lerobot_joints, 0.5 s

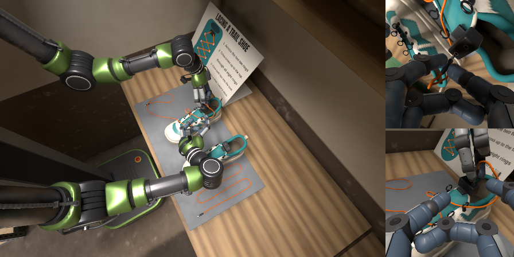R joints 13 1 85 67 -109 -12, 508 -91 172, 52 82 -26, 85 -47 22, 4, tips 0 -7 145, 12 49 147, -12 -21 98. L joints -19 18 85 2 -72 -114, 590 -49 171, -5 -63 -78, 78 46 -42, 0, tips 0 5 144, 12 -11 145, -12 21 97. Torso joints 743. Base. Camera 356 -367 800, 19 36 -91, 88 -47 0
{"right_j1.pos": 12.9, "right_j2.pos": 0.6, "right_j3.pos": 85.1, "right_j4.pos": 67.0, "right_j5.pos": -109.1, "right_j6.pos": -12.4, "right_grip.pos": 3, "right_thumb_x.pos": 0.0, "right_thumb_y.pos": -7.5, "right_thumb_z.pos": 144.8, "right_index_x.pos": 11.5, "right_index_y.pos": 48.7, "right_index_z.pos": 146.6, "right_middle_x.pos": -11.5, "right_middle_y.pos": -21.5, "right_middle_z.pos": 97.5, "left_j1.pos": -19.2, "left_j2.pos": 17.5, "left_j3.pos": 84.9, "left_j4.pos": 1.5, "left_j5.pos": -72.3, "left_j6.pos": -113.6, "left_grip.pos": 0, "left_thumb_x.pos": 0.0, "left_thumb_y.pos": 5.3, "left_thumb_z.pos": 143.6, "left_index_x.pos": 11.5, "left_index_y.pos": -10.8, "left_index_z.pos": 145.4, "left_middle_x.pos": -11.5, "left_middle_y.pos": 21.2, "left_middle_z.pos": 97.3, "t1.pos": 743.1, "forward.pos": 0.0, "left.pos": 0.0, "turn_left.pos": 0.0}

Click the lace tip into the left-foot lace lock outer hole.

{"right_j1.pos": 11.1, "right_j2.pos": 2.2, "right_j3.pos": 82.8, "right_j4.pos": 71.2, "right_j5.pos": -109.6, "right_j6.pos": -5.0, "right_grip.pos": 3, "right_thumb_x.pos": 0.0, "right_thumb_y.pos": -7.4, "right_thumb_z.pos": 144.9, "right_index_x.pos": 11.5, "right_index_y.pos": 49.5, "right_index_z.pos": 146.3, "right_middle_x.pos": -11.5, "right_middle_y.pos": -22.0, "right_middle_z.pos": 97.1, "left_j1.pos": -17.8, "left_j2.pos": 20.6, "left_j3.pos": 80.6, "left_j4.pos": 8.0, "left_j5.pos": -72.0, "left_j6.pos": -126.7, "left_grip.pos": 0, "left_thumb_x.pos": 0.0, "left_thumb_y.pos": 4.6, "left_thumb_z.pos": 143.7, "left_index_x.pos": 12.5, "left_index_y.pos": -9.1, "left_index_z.pos": 144.9, "left_middle_x.pos": -11.5, "left_middle_y.pos": 21.3, "left_middle_z.pos": 97.3, "t1.pos": 743.1, "forward.pos": -0.1, "left.pos": 0.0, "turn_left.pos": 0.0}
